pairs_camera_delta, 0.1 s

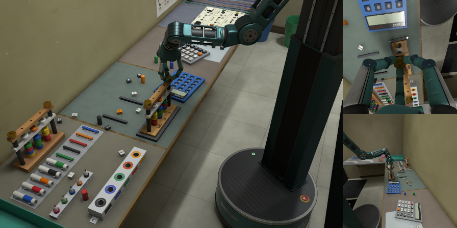R -10 -159 1505, 0 78 63, 39 58 -72, 22, tips 0 -18 152, 16 9 152, -18 10 152. Base. Camera 1008, 0 -77 -63

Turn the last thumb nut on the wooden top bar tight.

position x=-1 y=+0 z=+0 rotation rx=+0.0 ry=+8.3 rz=+6.8 grip=-15 thumb thumb_x=+0 thumb_y=+23 thumb_z=-13 index index_x=-27 index_y=-14 index_z=-19 middle middle_x=+29 middle_y=-16 middle_z=-20 | base forward=+0 left=+0 turn_left=+0.0
